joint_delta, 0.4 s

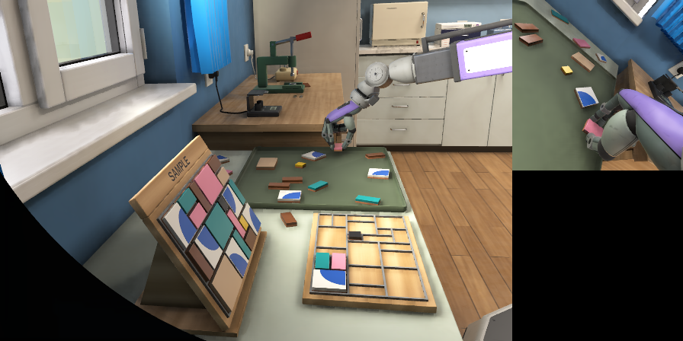R joints 25 78 74 14 -43 -24, 655 -226 814, 0 0 -100, 99 -14 0, 19, tips 15 30 121, 24 63 123, 7 64 122, -8 30 74, -16 31 64. Torso joints 630. Base. Camera 777 1093 1205, 9 -94 -33, -100 -8 -4

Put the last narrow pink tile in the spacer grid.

R500516497496484506485t502511496i499494499m499495498r500498494l501499496 B500500500
